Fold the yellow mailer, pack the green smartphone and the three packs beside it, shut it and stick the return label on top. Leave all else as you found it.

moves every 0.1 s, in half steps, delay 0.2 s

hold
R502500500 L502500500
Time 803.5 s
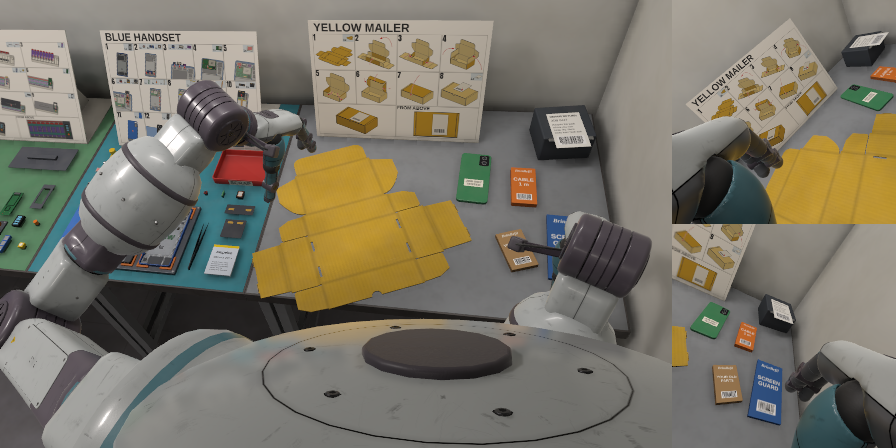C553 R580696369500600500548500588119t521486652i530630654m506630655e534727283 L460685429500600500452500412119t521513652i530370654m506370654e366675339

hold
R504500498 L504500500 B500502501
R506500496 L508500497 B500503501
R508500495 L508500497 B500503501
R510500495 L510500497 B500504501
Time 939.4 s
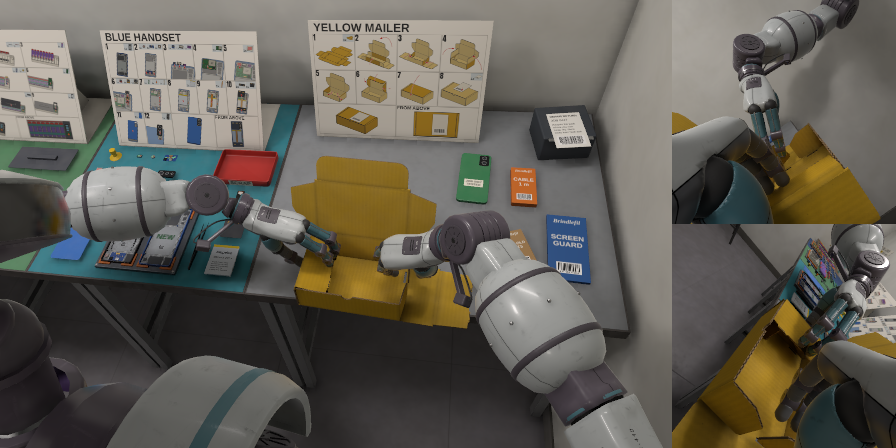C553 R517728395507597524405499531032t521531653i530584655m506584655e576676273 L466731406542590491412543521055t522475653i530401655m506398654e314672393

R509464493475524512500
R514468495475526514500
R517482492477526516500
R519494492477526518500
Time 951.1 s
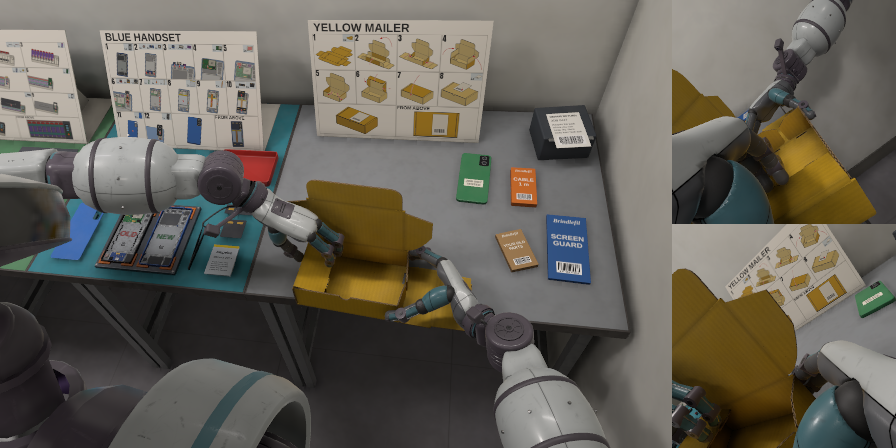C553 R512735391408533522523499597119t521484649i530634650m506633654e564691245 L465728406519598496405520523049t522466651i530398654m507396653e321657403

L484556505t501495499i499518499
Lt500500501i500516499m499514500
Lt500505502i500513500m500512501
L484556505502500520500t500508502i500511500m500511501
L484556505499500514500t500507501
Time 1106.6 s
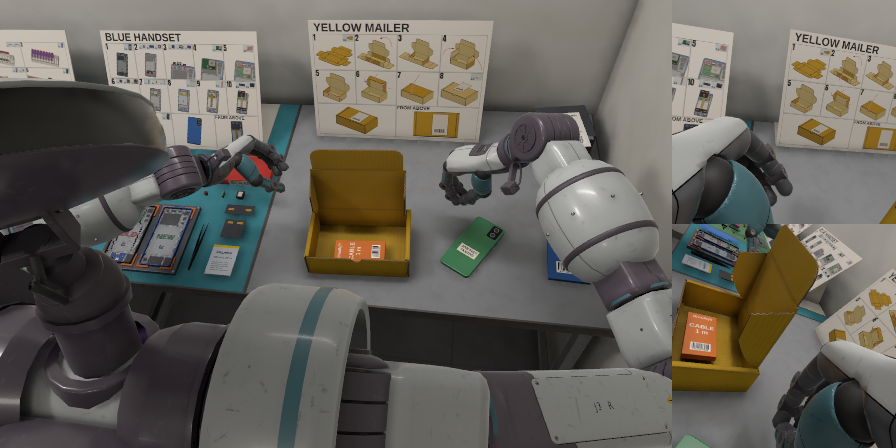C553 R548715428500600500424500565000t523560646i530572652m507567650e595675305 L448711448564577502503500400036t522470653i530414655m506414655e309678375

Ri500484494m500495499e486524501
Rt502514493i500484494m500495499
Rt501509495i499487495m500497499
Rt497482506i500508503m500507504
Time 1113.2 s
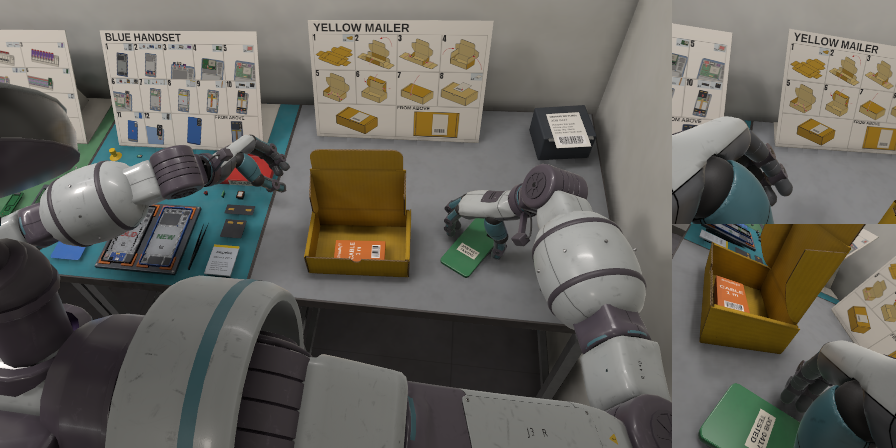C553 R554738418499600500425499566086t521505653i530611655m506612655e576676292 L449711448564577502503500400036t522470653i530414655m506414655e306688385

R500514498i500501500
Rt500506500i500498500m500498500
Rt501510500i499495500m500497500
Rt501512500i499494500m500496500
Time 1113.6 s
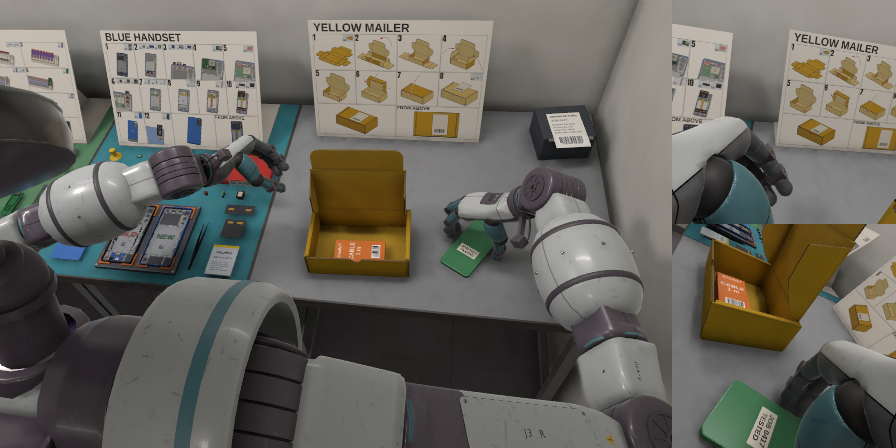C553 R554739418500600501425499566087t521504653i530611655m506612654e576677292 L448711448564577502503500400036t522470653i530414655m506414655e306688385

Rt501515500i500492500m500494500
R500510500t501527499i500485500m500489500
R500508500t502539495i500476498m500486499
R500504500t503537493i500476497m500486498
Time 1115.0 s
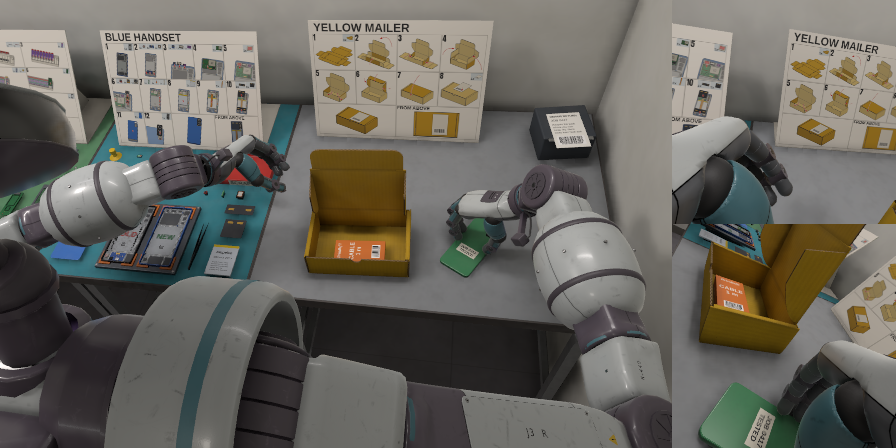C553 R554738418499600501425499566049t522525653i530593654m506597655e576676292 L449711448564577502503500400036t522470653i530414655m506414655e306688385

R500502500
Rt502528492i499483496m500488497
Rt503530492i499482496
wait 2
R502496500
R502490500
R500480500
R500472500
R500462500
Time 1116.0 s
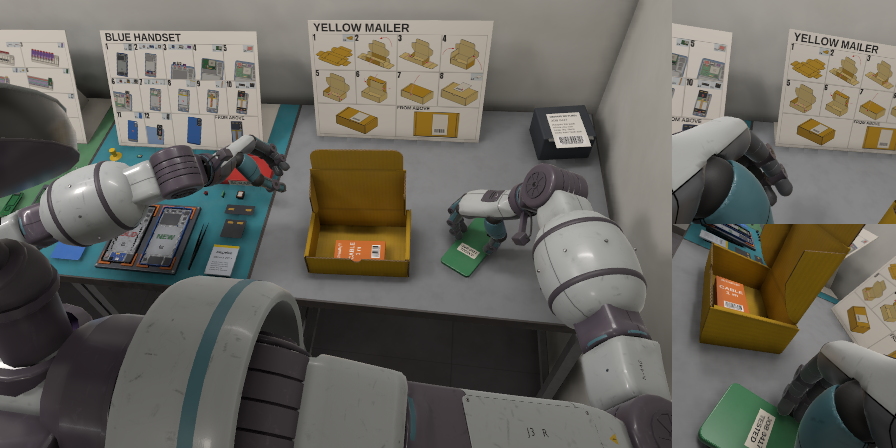C553 R554736418499600500425499566049t521525653i530593654m505597654e577675292 L449711449564577502503500400036t522470653i530414655m506414655e306688385

R500456500
R500450500
R500452500
R500470500
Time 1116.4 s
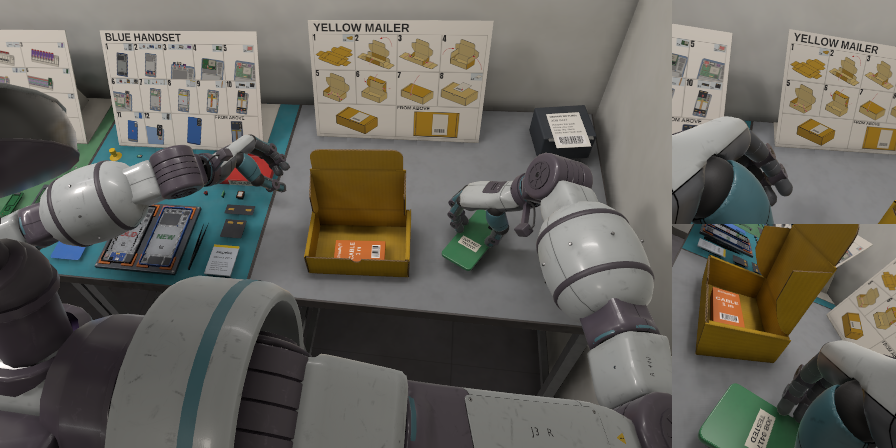C553 R554728418499600500425499566049t521525653i530593654m505597654e579671292 L449711449564577502503500400036t522470653i530414655m506414655e306688385

R500490500
hold
hold
hold
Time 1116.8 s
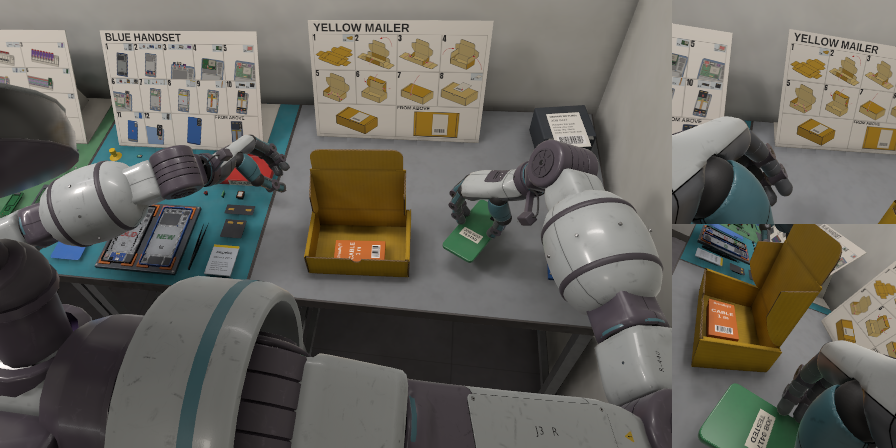C553 R554723418499600500425499566049t521525653i530593654m505597654e579669292 L449711449564577502503500400036t522470653i530414655m506414655e306688385

Re490520501
Re478544502
Re470556505
Re468558507
Re467558509
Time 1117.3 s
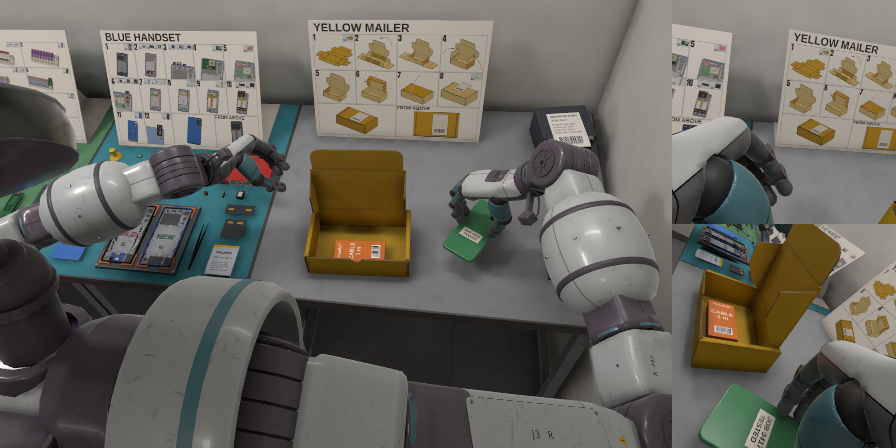C553 R554723418499600501425499566049t521525653i530593654m505597654e575677292 L449711448564577502503500400036t522470653i530414655m506414655e306687385

Re463558513
R498496502e461556515
R498498502e461550517
Re477530512
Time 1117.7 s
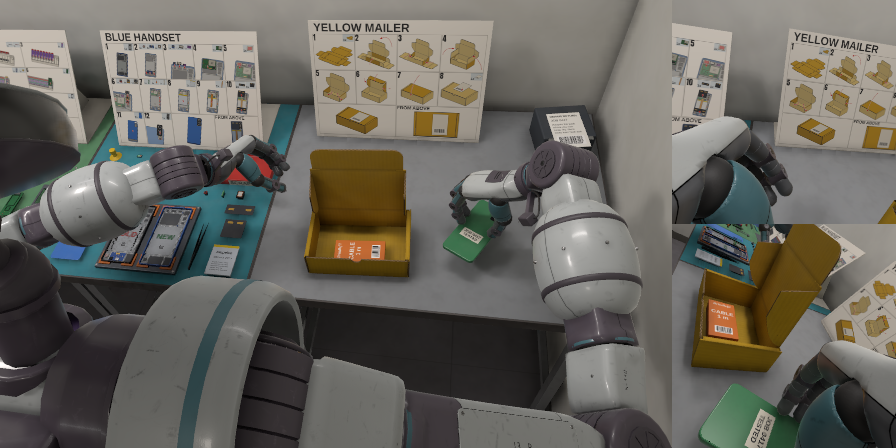C553 R554723418499600501425499566049t521525653i530593654m505597654e567690294 L449711449564577502503500400036t522470653i530414655m506414655e306688385

hold
hold
hold
R485476485500506500500
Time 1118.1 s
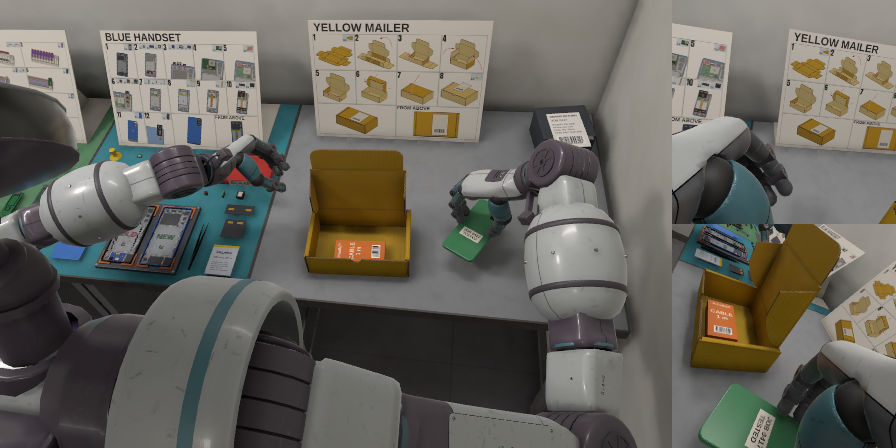C553 R554723418499600500425499566049t521525653i530593654m505597654e564694296 L449711449564577502503500400036t522470653i530414655m506414655e306688385

R467456471500514500500
R448462454500522498500
R433482444500528500500e484518429
R425490442500532500500e474528428
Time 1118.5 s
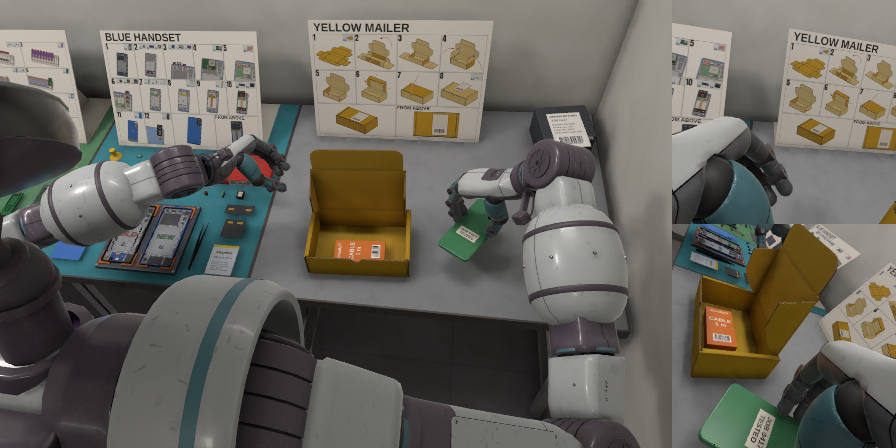C553 R550717414500600500430499571049t521525653i530593654m505597654e565693288 L449711449564577502503500400036t522470653i530414655m506414655e306688385

R423494450498534500500e469528438
R419496469498534500500e467530463
R417498487498534500500e467534487
R414498501500532500500e465540509
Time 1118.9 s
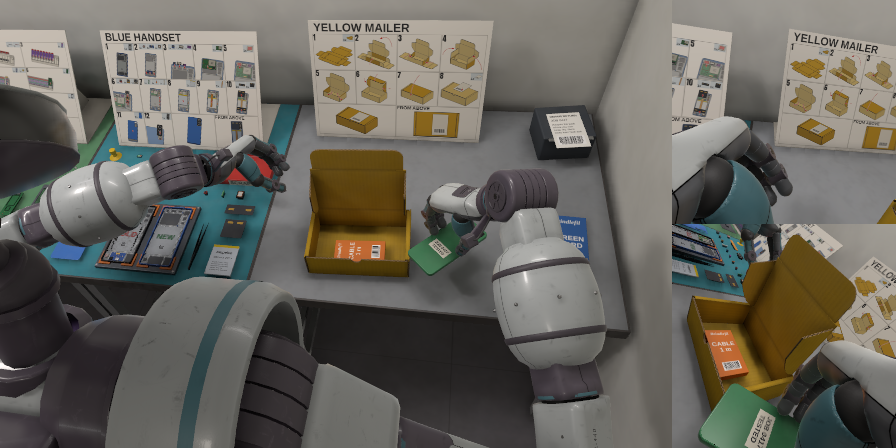C553 R533715402500600500450500586049t521525653i530593654m505597654e558699276 L449711448564577502503500400036t522470653i530414655m506414655e306687385

R413496512500532500500e458546528
R411498516500534500500e453550538
R413500517502534500500e448552545
R422502523502532500500e440554547
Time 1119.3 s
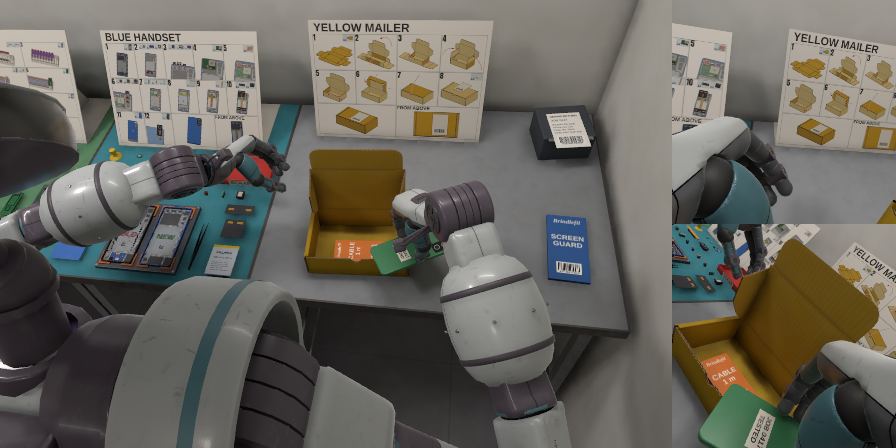C553 R514715403500600499473501596049t521525653i529593654m505597654e549709281 L449711449564577502503500400036t522470653i530414655m506414655e306687385

R428502528504532500500e434552550
R435504534506534499500e430550548
R445510533508530499500
R466506523506518499500
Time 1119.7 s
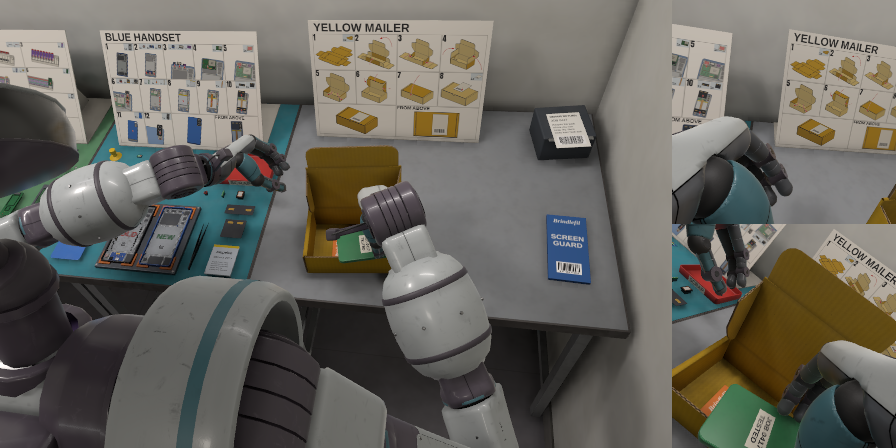C553 R498716409500600502499498600049t521525653i529593654m506597654e535721292 L449711449564577502503500400036t522470653i530414655m506414655e306688385

hold
hold
hold
hold
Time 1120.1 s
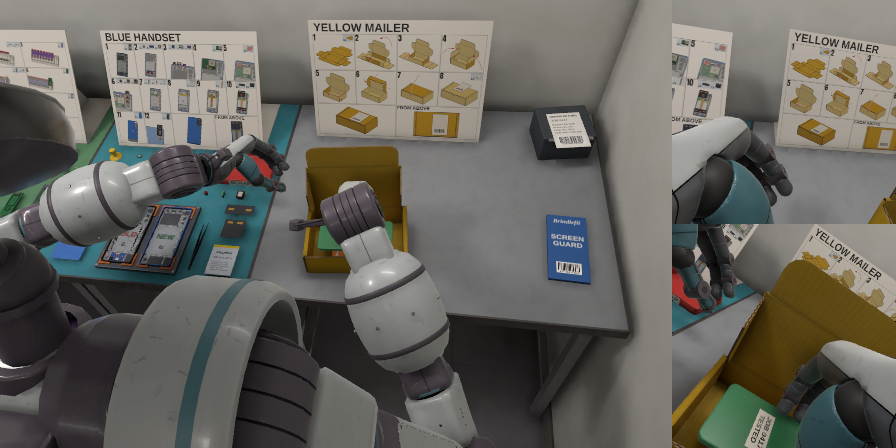C553 R492717413501600505511495599049t521525653i529593654m506597654e529724295 L449711449564577502503500400036t522470653i530414655m506414655e306688385

hold
R497518512
R494538525
R494546525
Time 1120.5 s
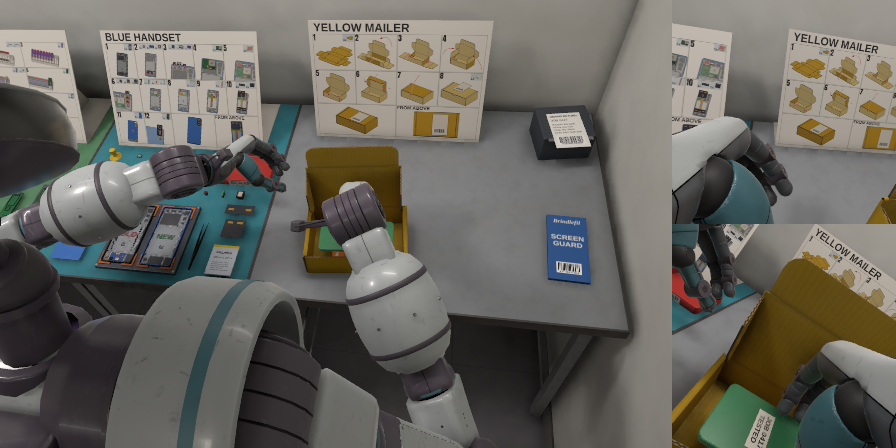C553 R492718413501600505511495599049t521525653i529593654m506597654e529724295 L449711449564577502503500400036t522470653i530414655m506414655e306688385

R497542516
R499534508
R500528502
R500522498
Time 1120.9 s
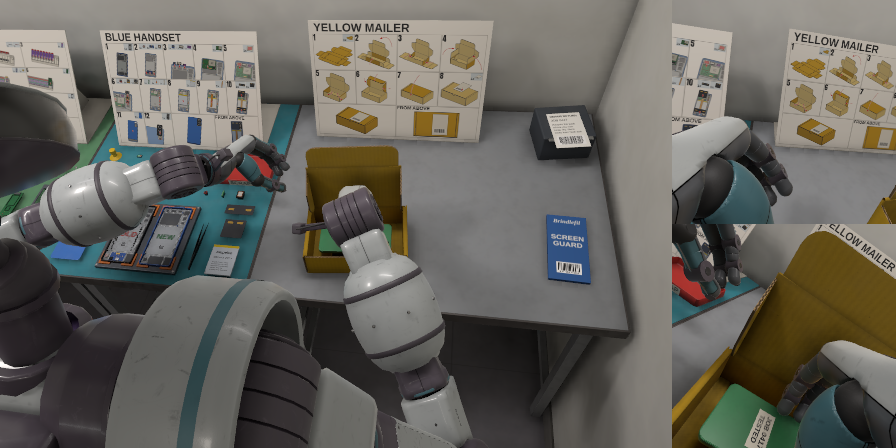C553 R491727418501600505511495599049t521525653i529593654m506597654e526725293 L449711449564577502503500400036t522470653i530414655m506414655e306688385

R500516498
R500508500
hold
hold
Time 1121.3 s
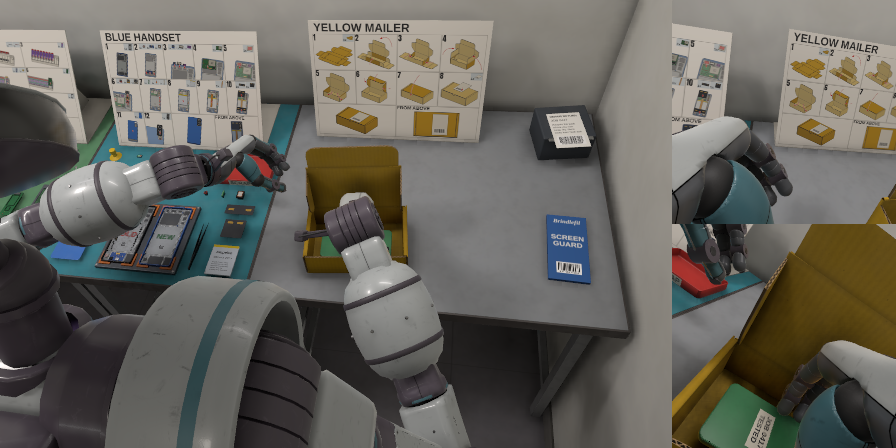C553 R491731417501600505511495599049t521525653i529593654m506597654e526726291 L449711448564577502503500400036t522470653i530414655m506414655e306687385

hold
Rt503530492m501488497
Rt503522495i500487498m501491498
Rt501506499i500497500m500496499
Rt501495500i500504500m500500499
Rt501493500i500505500m500501500
Rt501492501
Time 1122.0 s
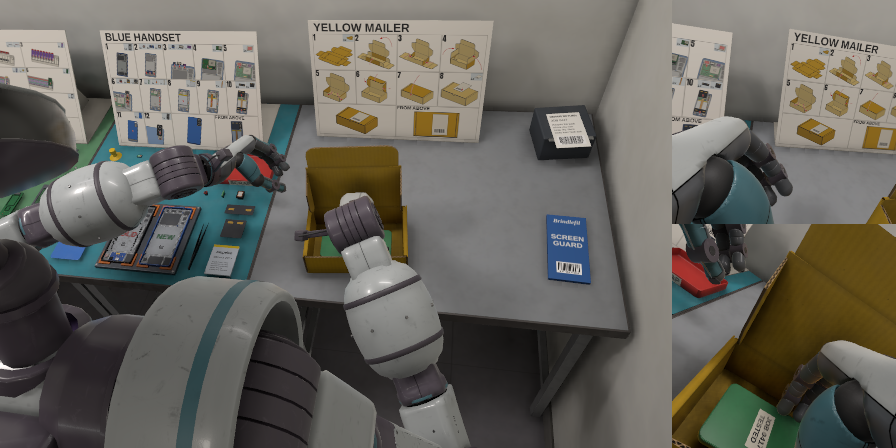C553 R491731418501600505511495599049t521525653i530593654m506597655e526726292 L449711448564577502503500400036t522470653i530414655m506414655e306688385

Rt501492501m500501500
Rt500492501
Rt500493501
Rt500494500
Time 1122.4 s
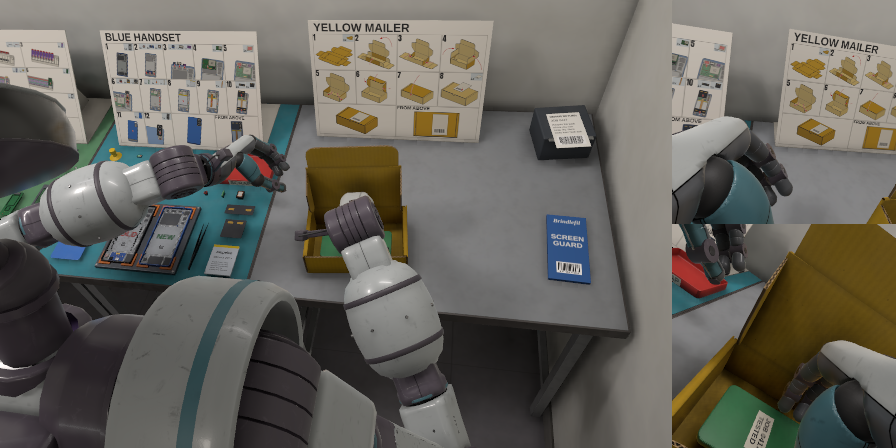C553 R491731418501600505511495599057t521520653i530598654m506598654e526726292 L449711448564577502503500400036t522470653i530414655m506414655e306688385

R500502498
R500486498
R500466496t501495500
R499452494
R499452490t500502500
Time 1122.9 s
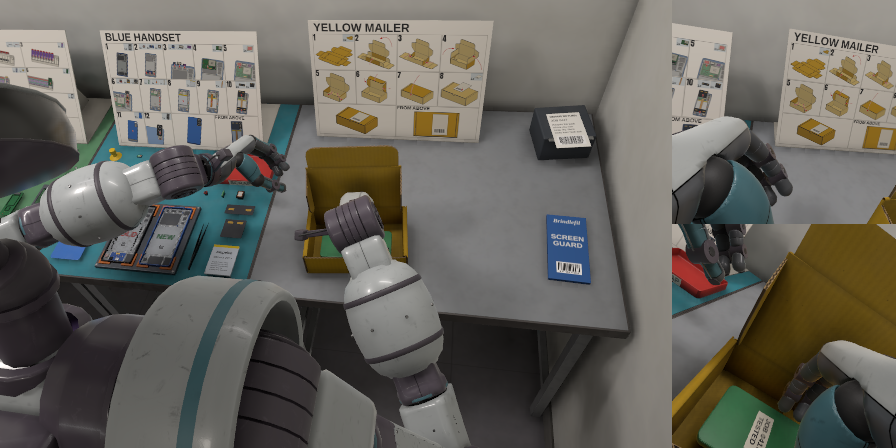C553 R491729418501600505511495599061t521516653i530598654m506598654e526726293 L449711448564577502503500400036t522470653i530414655m506414655e306688385

R499452484t500504500
R502454474498502500500t499500500i500503500m500503500
R520470456496516500500t500495500i500507500m500507500
R539488442494530501500t500491500i500510500m500510500
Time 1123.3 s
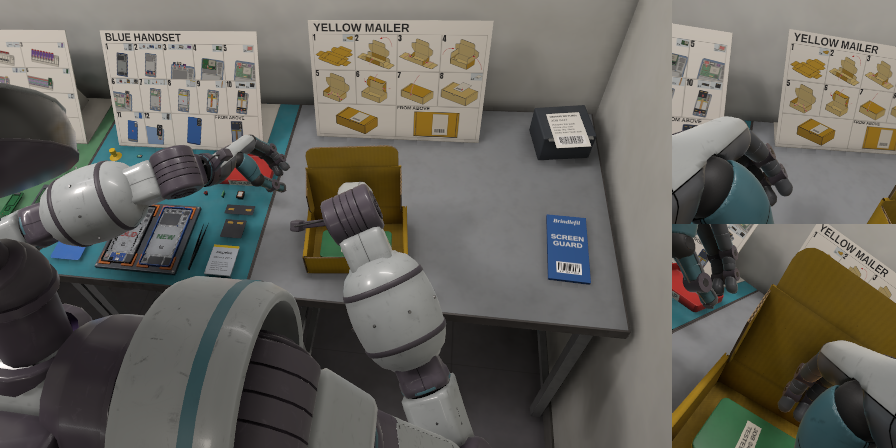C553 R491719415501600505511495599060t522517653i530598654m506598654e528724296 L449711449564577502503500400036t522470653i530414655m506414655e306688385

R551496439492536503500t500490500i500511500m500511500
R561496445494536501500t500489500i500511500m500511500
R575500457494536501500t500491500i500508500m500508500
R586500469496536500500
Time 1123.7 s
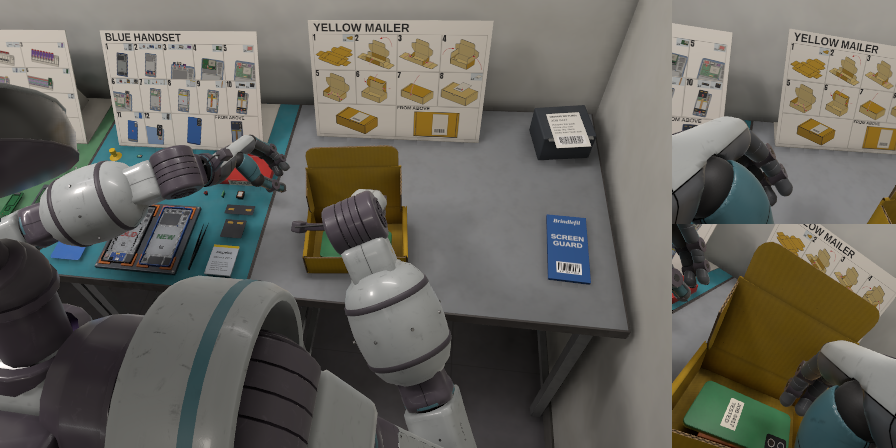C553 R500715402500600502532498595082t521507653i530610655m506610654e527725286 L449711448564577502503500400036t522470653i530414655m506414655e306688385

R596502476498538498500
R601502479498538498500
R603502483498538498500e511492485
R601504487498538498500
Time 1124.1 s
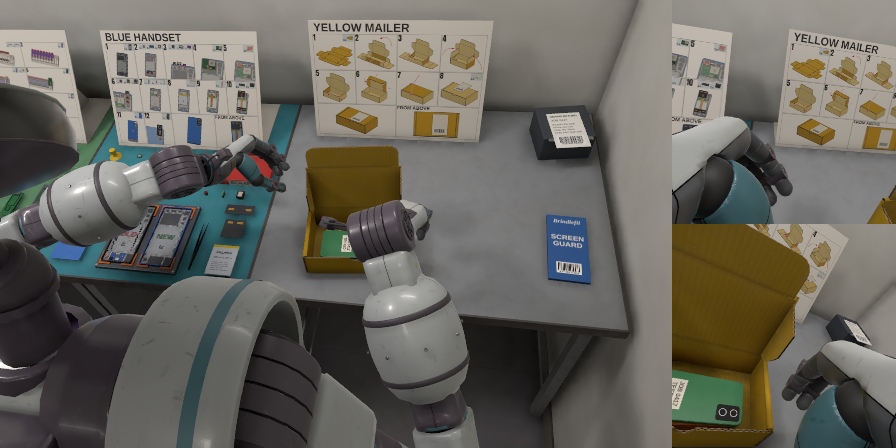C553 R519715395499600501557500582095t521500653i530616655m506616654e527725280 L449711449564577502503500400036t522470653i530414655m506414655e306688385

R598508498498536496500
R595510510500536496500
R594512522500538496500
R591516528500538498500
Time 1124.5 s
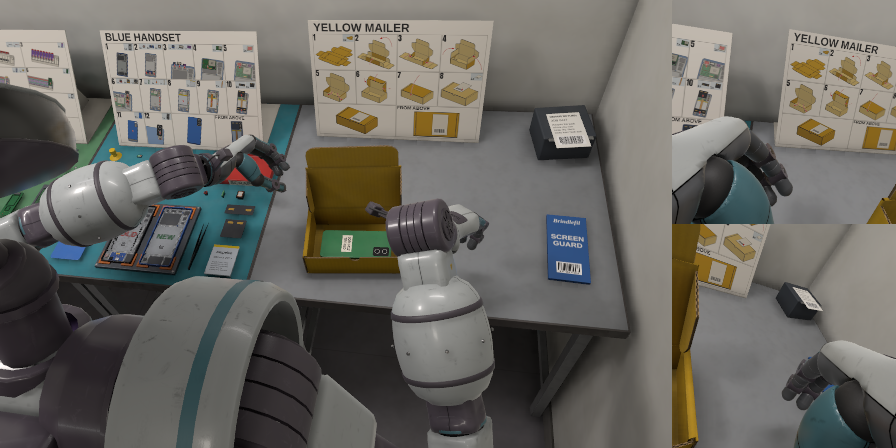C553 R540716393499600500577501564096t521500653i530616655m506616654e528724281 L449711448564577502503500400036t522470653i530414655m506414655e306687385

R589516530500536498500e510496547
R589516530500536496500e514494549
R591514530500538496500e513494553
R589516530500538498500e511492555
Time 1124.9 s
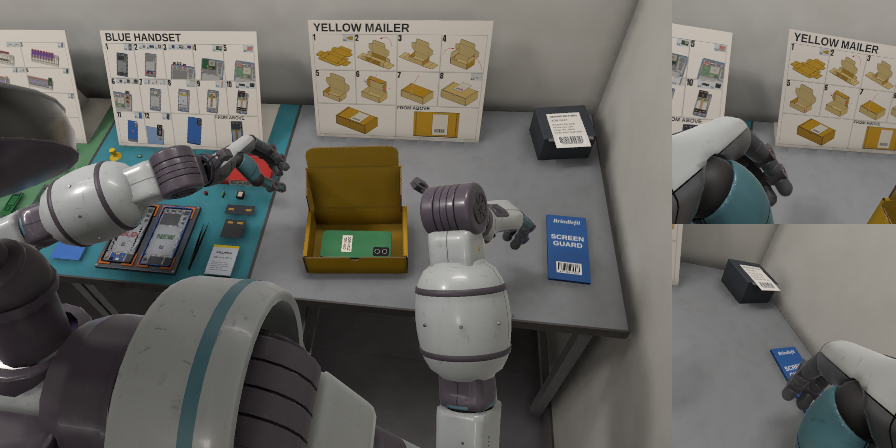C553 R560719399499600500592501540096t521500653i530616655m506616654e530724291 L449711449564577502503500400036t522470653i530414655m506414655e306688385

R589514530500536496500
R589514530500536496500
R591516530500538496500
R591516530500538496500
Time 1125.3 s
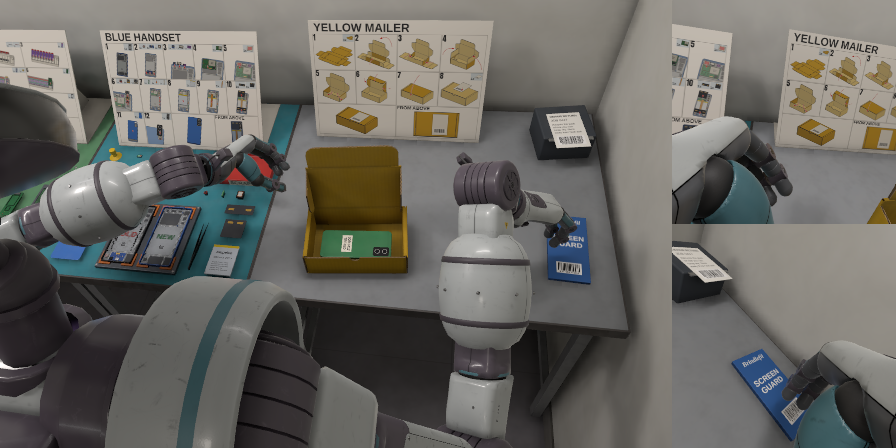C553 R579722405500600500599500513096t521500653i530616655m506616654e532721304 L449711449564577502503500400036t522470653i530414655m506414655e306688385

R589516530500536496500
R583514529500534496500e517474561
R552508518500520498500
R519502506502506498500
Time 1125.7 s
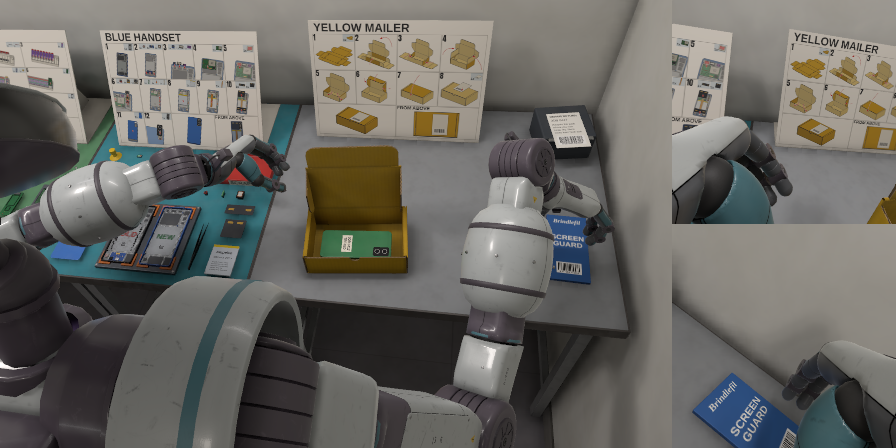C553 R599725411500600499599500485096t521500653i530616655m506616654e535717318 L449711449564577502503500400036t522470653i530414655m506414655e306688385

hold
hold
R500526498
R500552498
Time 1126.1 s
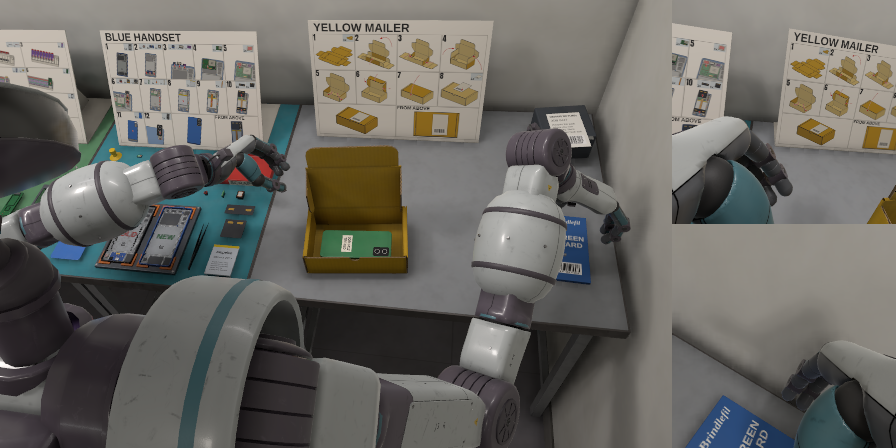C553 R603726413501600500598499479096t521500653i530616655m506616654e536716319 L449711448564577502503500400036t522470653i530414655m506414655e306688385

R498556496
R500542496
R500530498
R500522500
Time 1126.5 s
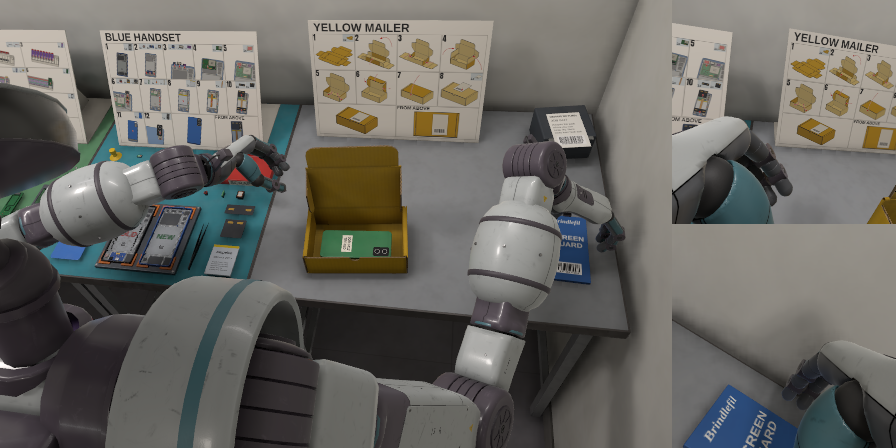C553 R603735412501600500598499479096t521500653i530616655m506616654e532719317 L449711449564577502503500400036t522470653i530414655m506414655e306688385

R498518500
R498518500
R500512500
Rm500501501
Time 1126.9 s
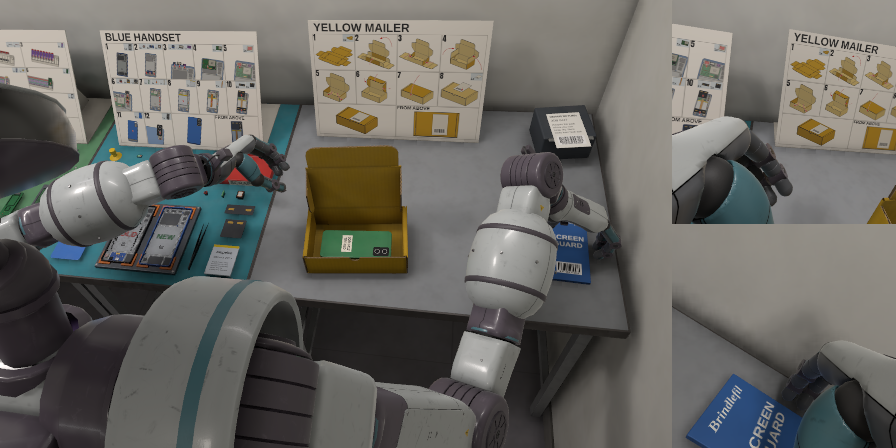C553 R603739412501600500598499479096t521500653i530616655m506616654e531720316 L449711448564577502503500400036t522470653i530414655m506414655e306688385

hold
hold
R500508500t500504500i500496500m500496500
R500506500t500506500i500495500m500495500
R500502500i500495500
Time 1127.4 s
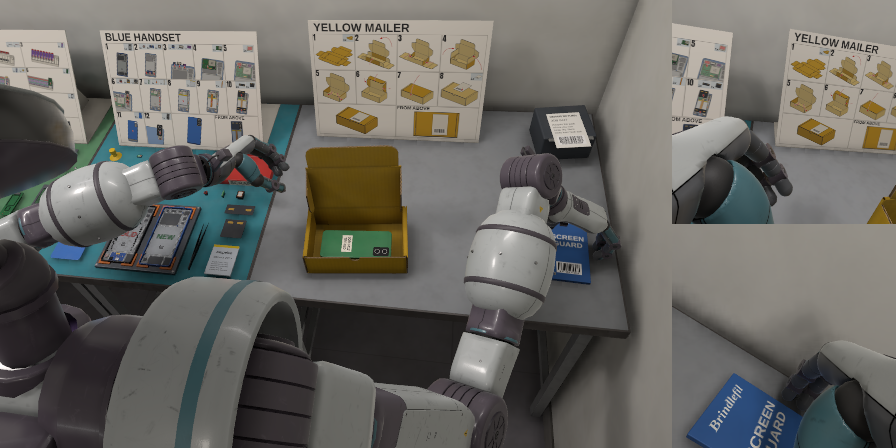C553 R603739412502600500598499479095t521499653i530615655m506615654e531720316 L448711448564577502503500400036t522470653i530414655m506414655e306688385

R498500500t500507500i500495500m500495500
R498498500t500507500i500495500m500495500
R500496500t500506500i500495500m500495500
Rt500506500i500495500m500495500
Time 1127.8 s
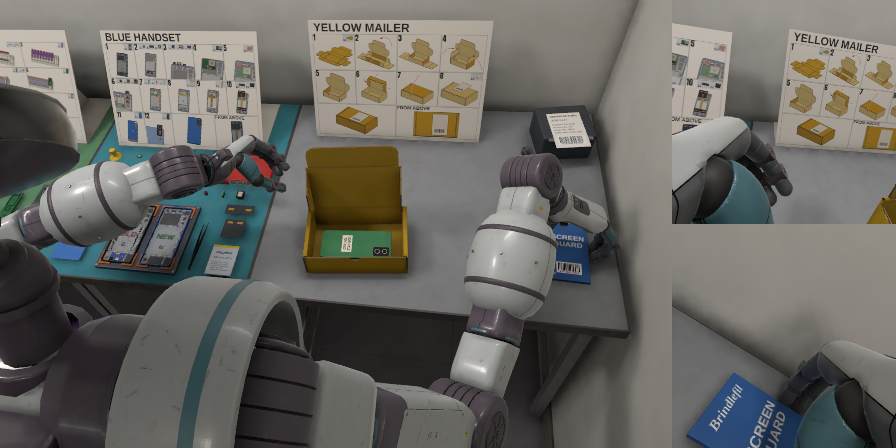C553 R603739412501600500598499479083t521506653i530608654m506610654e531720316 L449711448564577502503500400036t522470653i530414655m506414655e306688385

R500496500t500501500i500495500m500495500
Ri500499500m500495500
R500498502m500495500
Rm500495500
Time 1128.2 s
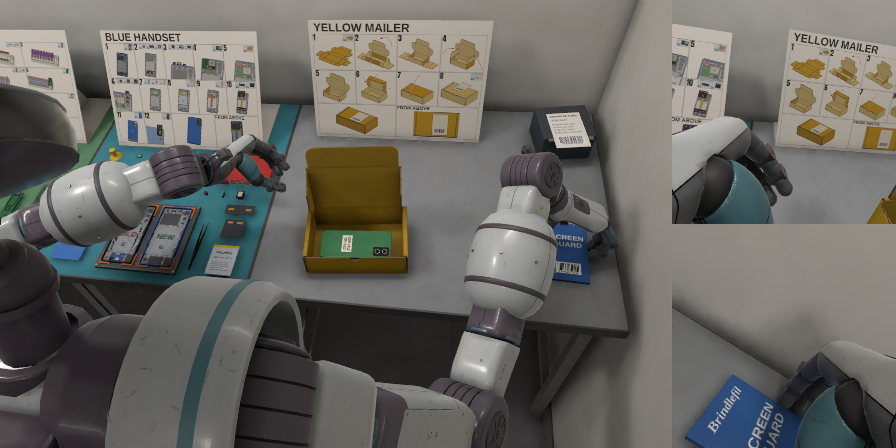C553 R603738412501600500598499479074t521509653i530604654m506604654e531720316 L449711448564577502503500400036t522470653i530414655m506414655e306688385

R500498500t500508500i500495500m500499500
hold
Rt500508500i500495500m500499500
Rt500507500i500495500m500497500
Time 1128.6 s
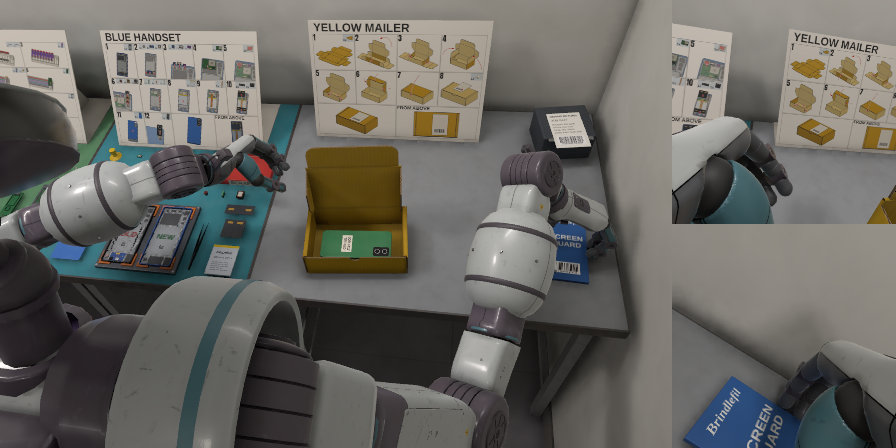C553 R603738412501600500598499479067t521513653i530601654m506601654e532719316 L449711449564577502503500400036t522470653i530414655m506414655e306688385

Rt500507500i500495500m500496500
Rt500508500i500494500m500496500
Rt500508500i500495500m500496500
R500502500
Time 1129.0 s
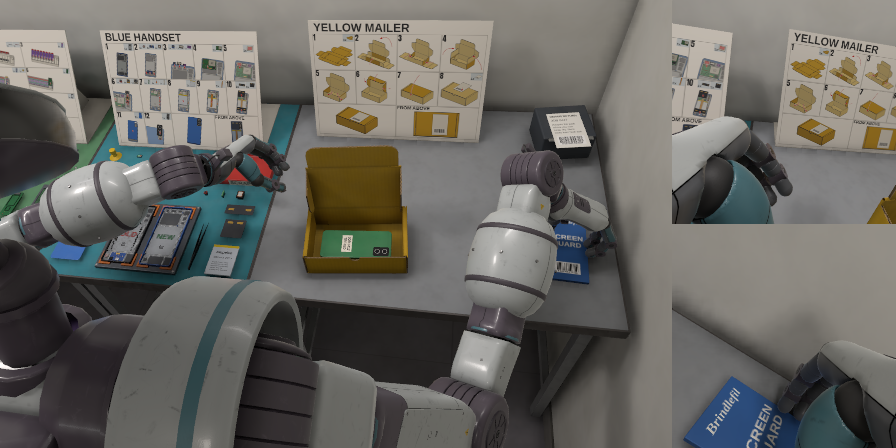C553 R603738412501600500598499479058t521518653i530595655m506599655e532719316 L449711448564577502503500400036t522470653i530414655m506414655e306688385

R500498500t501509499i500495499m500495499
R500492500t501510499
R500482500t501511499i500494499
R500474500t501512498i500493499m500495499e512490505
R500464500t501513498m500494499e515488507
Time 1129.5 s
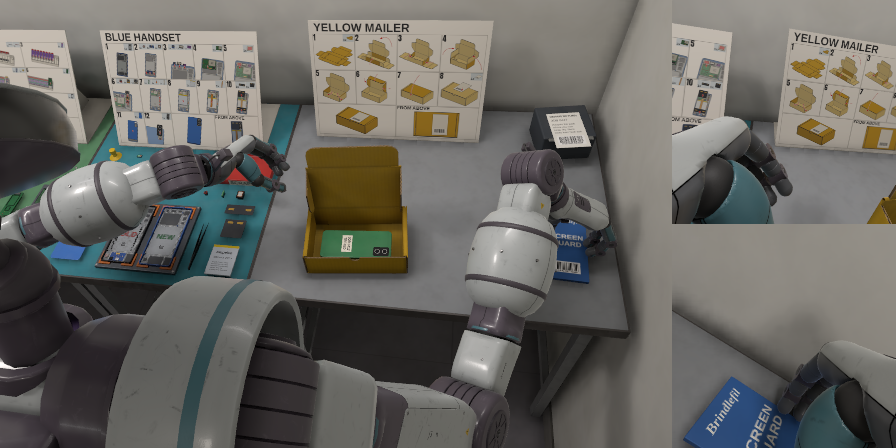C553 R603736412501600500598499479058t522518653i530595654m506599655e532719317 L449711449564577502503500400036t522470653i530414655m506414655e306688385

R500456500t501514498i500492499e515488511
R500452500
R500452500t501516498i500491499m500493499
R502468500
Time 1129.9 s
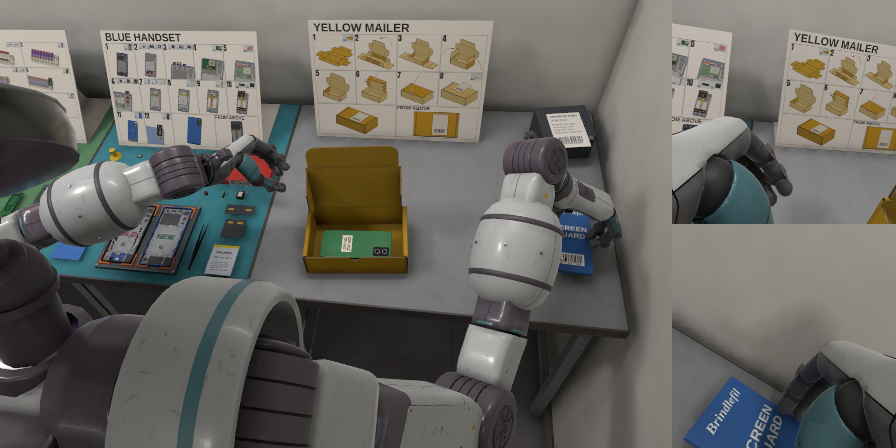C553 R603727412501600500598499479058t522518653i530595654m506599655e535717318 L449711448564577502503500400036t522470653i530414655m506414655e306688385

Rt501518497i500490498
R500502500
Rt501520497i500488498m500492498
R496496500
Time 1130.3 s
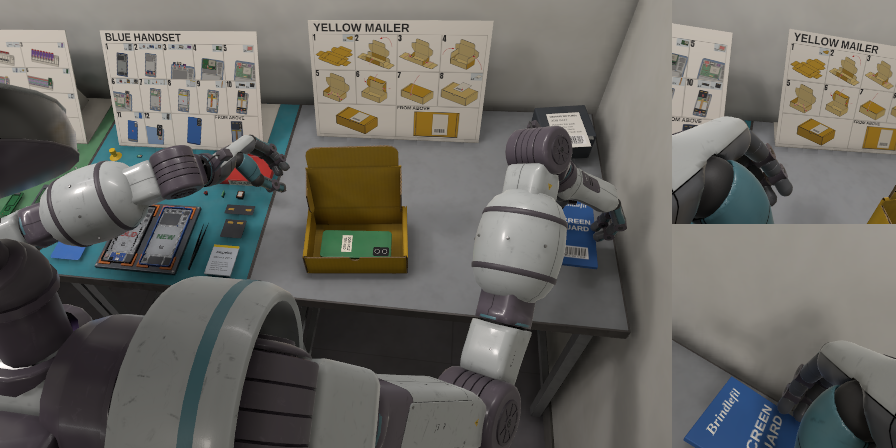C553 R603723412501600500598499479058t521519653i530595654m506599655e536716319 L449711448564577502503500400036t522470653i530414655m506414655e306688385

R482476496500494500500t502522497i500487498m500491498
R463460491500484500500
R442466485500474500500t502524496i500486498
R426484480498468502500
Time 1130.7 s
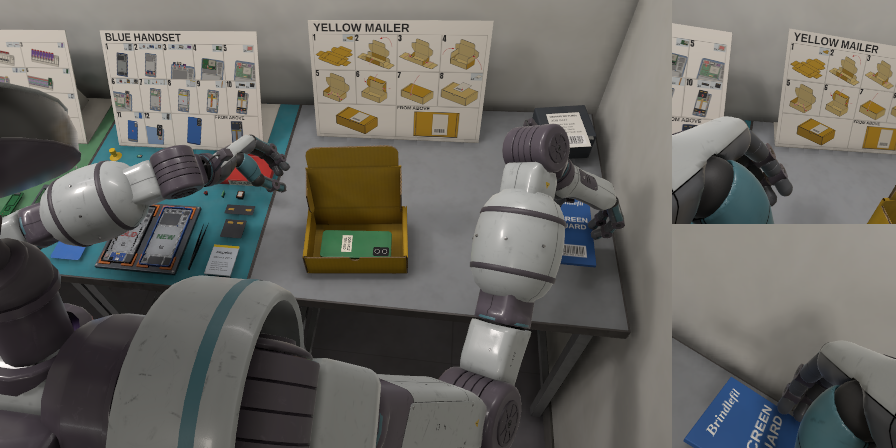C553 R599719411501600500599499485058t521519653i530595654m506598655e536716318 L449711449564577502503500400036t522470653i530414655m506414655e306688385

R420496477498466502500t502526495i500485497m500490497e491518443
R418498477500464502500e491516441
R416498477500464502500t503528495i500484497e487516443
R416500479500464502500e486516449
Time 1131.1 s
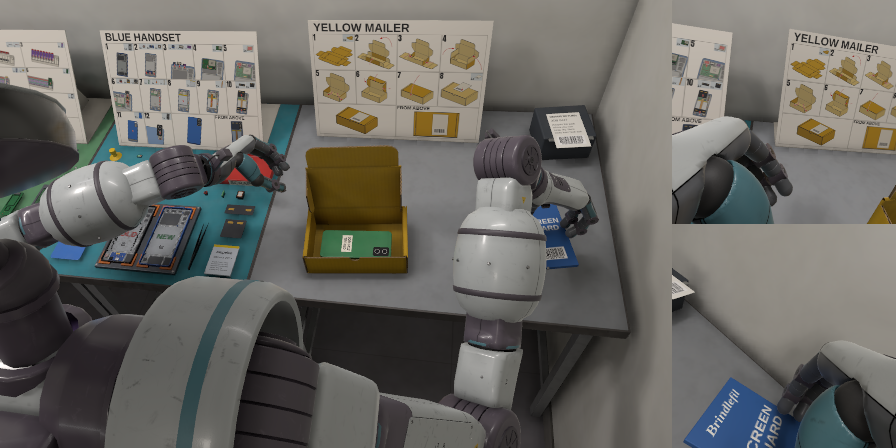C553 R582716407502600500599498510057t520519653i530594654m506599655e534720306 L449711449564577502503500400036t522470653i530414655m506414655e306688385

R416498479500464504500t503530494i499483497m500489498e486512451
R414500477498464504500e488510451
R416498479500464502500t503531493i499482496m500488497
R416500479500464502500t504532493i500481496
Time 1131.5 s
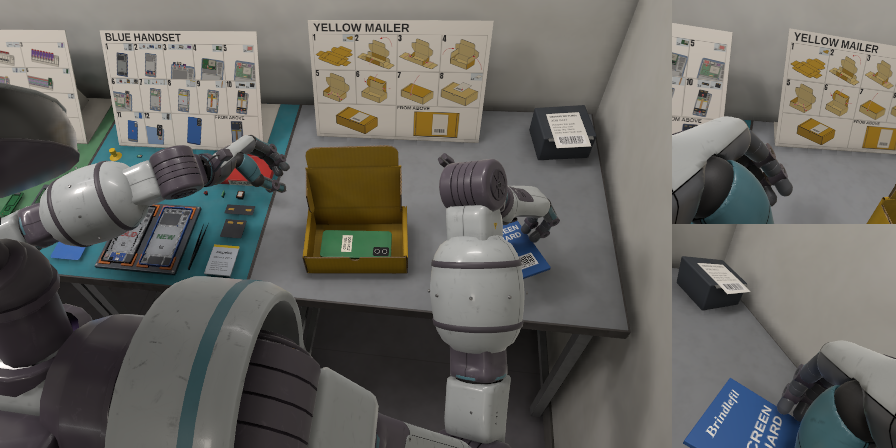C553 R563716402501600500593499537057t520519653i530594655m506599655e531723295 L449711449564577502503500400036t522470653i530414655m506414655e306687385

R416498479498464504500
R414498479498462504500t504534493i500480496m500487497
R412498483500462504500
R411500490500464502500e498500472
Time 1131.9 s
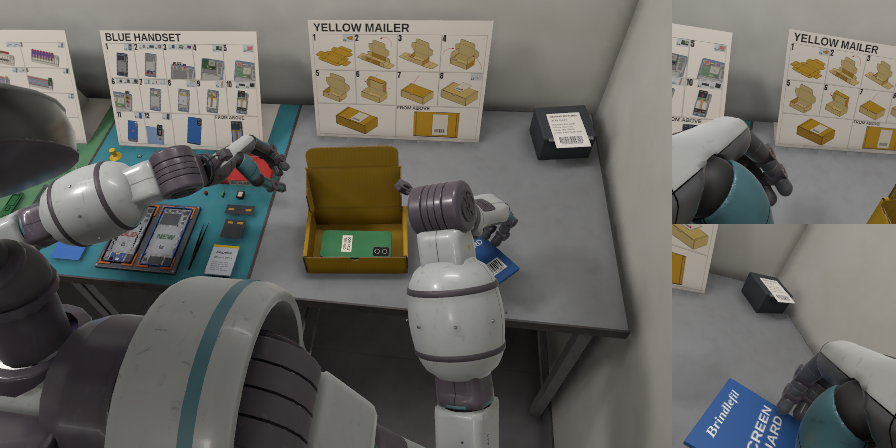C553 R545715398501600500579499561057t520519653i530594655m506599655e529724285 L449711449564577502503500400036t522470653i530414655m506414655e306687385

R410500500500464502500e501498488
R407500510500464504500
R405500516500464504500
R405500518500464502500
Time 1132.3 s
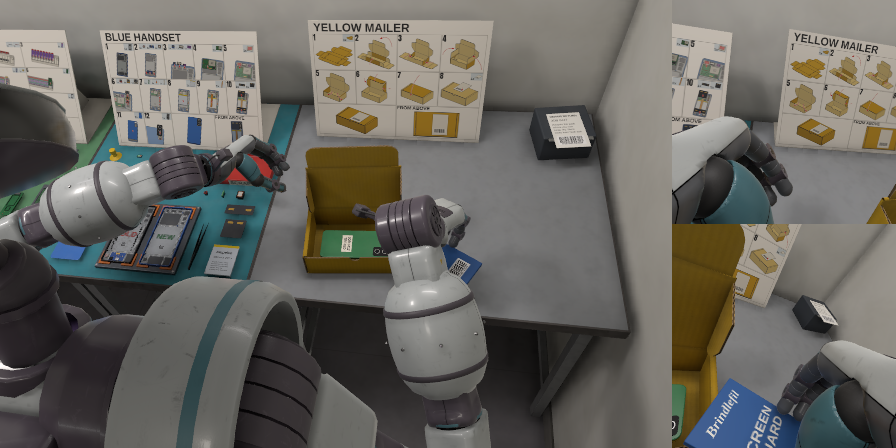C553 R525715397501600500560499580057t520519653i530594655m506599655e529724282 L449711448564577502503500400036t522470653i530414655m506414655e306688385

R407500520500462502500
R412502524500462502500
R423504535502464502500
R436506546506464501500
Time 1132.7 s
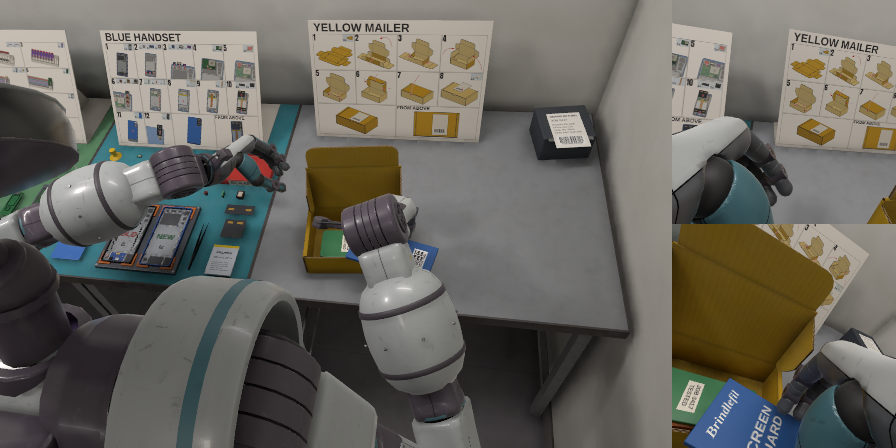C553 R505715402501600500535500594057t520519653i530594655m506599655e528725287 L449711448564577502503500400036t522470653i530414655m506414655e306688385

R444508553508464501500
R452508554506466501500
R471506535504480502500
R489502513
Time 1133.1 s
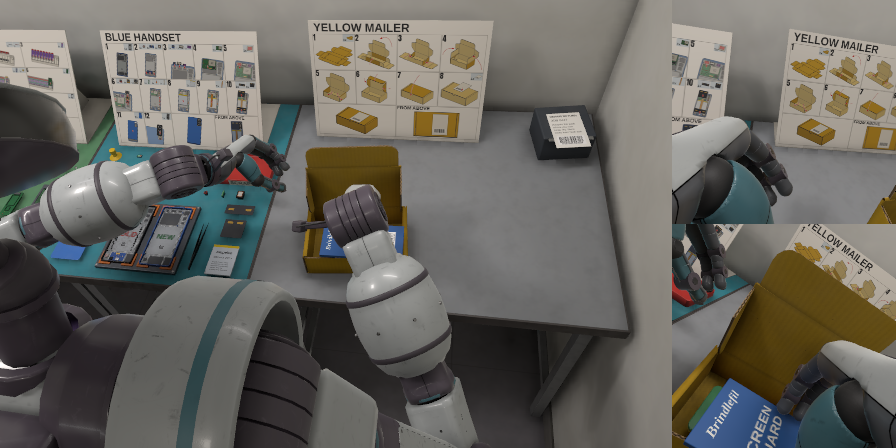C553 R492717412502600504509496599057t520519653i530594655m506599655e529724296 L449711448564577502503500400036t522470653i530414655m506414655e306688385

R498500502502498504500
hold
hold
R501520512
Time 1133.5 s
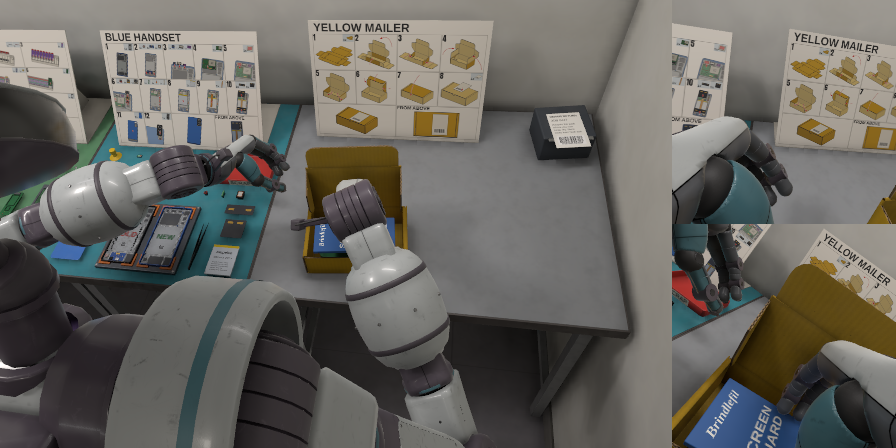C553 R491717414500600505506495600057t520519653i530594655m506599655e529724296 L449711448564577502503500400036t522470653i530414655m506414655e306688385

R502538522
R500542518
R499534512
R501528506
